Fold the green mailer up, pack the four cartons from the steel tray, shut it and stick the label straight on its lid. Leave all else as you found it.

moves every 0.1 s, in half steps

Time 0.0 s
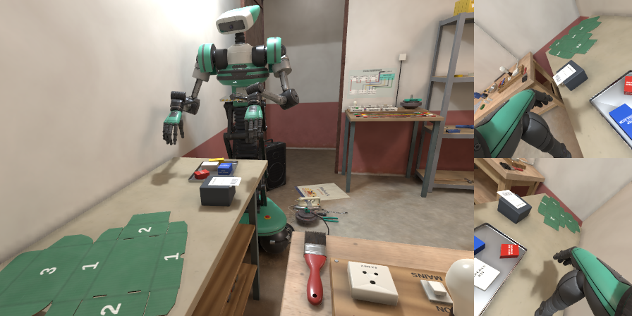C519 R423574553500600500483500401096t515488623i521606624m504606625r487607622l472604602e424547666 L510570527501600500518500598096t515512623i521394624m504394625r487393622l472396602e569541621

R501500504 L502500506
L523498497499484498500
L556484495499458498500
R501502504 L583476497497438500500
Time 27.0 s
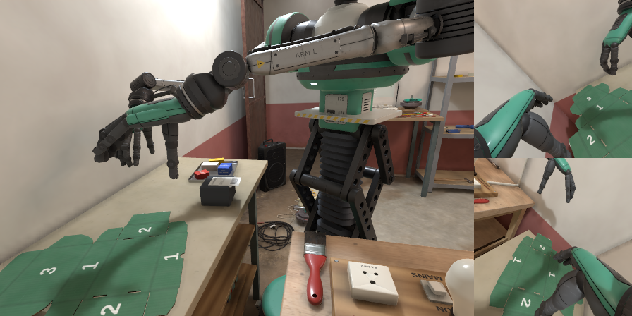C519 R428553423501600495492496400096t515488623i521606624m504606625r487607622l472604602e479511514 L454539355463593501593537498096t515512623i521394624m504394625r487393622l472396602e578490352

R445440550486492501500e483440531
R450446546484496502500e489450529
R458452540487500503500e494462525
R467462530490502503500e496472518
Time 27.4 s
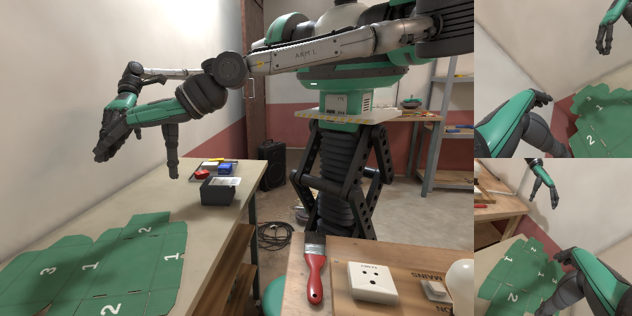C519 R417542431500599486495486401096t515488623i521606624m504606625r487607622l472604602e476500520 L454538355463593501593537498096t515512623i521394624m504394625r487393622l472396602e578490352

R480478520e499484511
R490488510e498488504
Re500498500
hold
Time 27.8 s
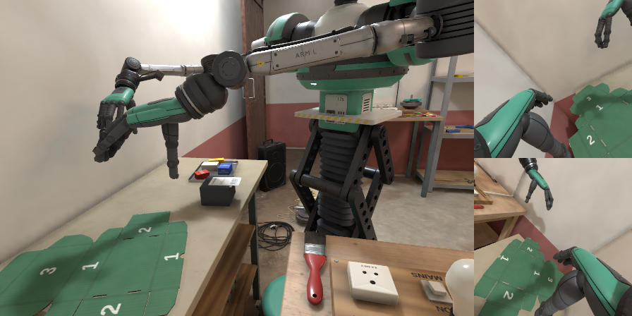C519 R414539434499599483495483402096t515488623i521606624m504606625r487607622l472604602e476498521 L454538355463593501593537498096t515512623i521394624m504394625r487393622l472396602e578490352

hold
R502500499498500501500
hold
R500506500e500514497 L500506500e501520502
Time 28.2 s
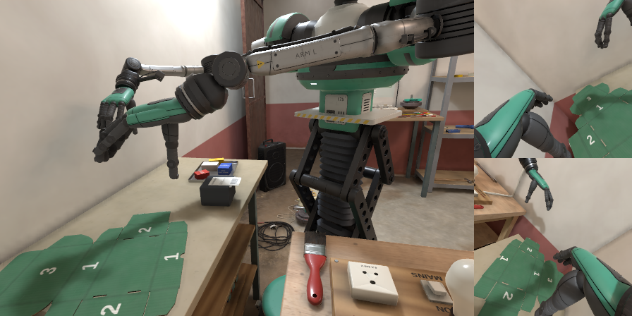C519 R415539434499598483495483402096t515488623i521606624m504606625r487607622l472604602e476498521 L454538355463593501593537498096t515512623i521394624m504394625r487393622l472396602e578490352

R500518500e501532494 L500518500e503542500
R500532500e501552494 L500534500e503562500
R500542500502500499500e501564494 L498542501e503572500
R500550500e501568494 L498550501e503578500
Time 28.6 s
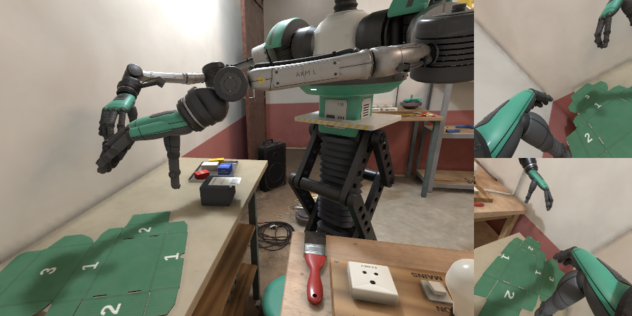C519 R414545434499599483495483402096t515488623i521606624m504606625r487607622l472604602e476507520 L454545355463593501593537498096t515512623i521394624m504394625r487393622l472396602e578501352

R500556500e501568494 L500554500e501578502
R500550500e500560497 L500550500e502570499
R500542500e499556498 L500542500e500562497
R500540500e497554500 L500542500500500500500e500560497
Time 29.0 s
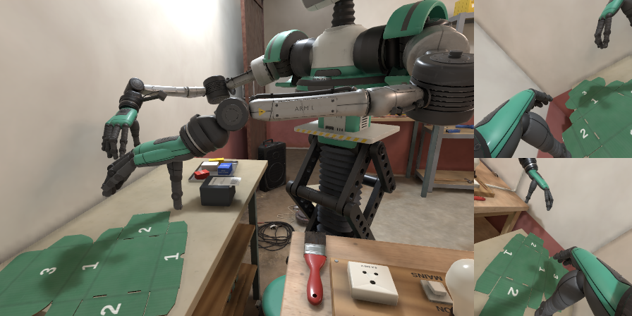C519 R414556434499599483495483402096t515488623i521606624m504606625r487607622l472604602e476520520 L454555355463593501593537498096t515512623i521394624m504394625r487393622l472396602e578516352

R500544500e497556500 L500544500e500562497
R500546500e497556500 L500546500e500562497
R500544500e497554500 L500544500e501560494
R502544499e497554500 L500544500e501560494
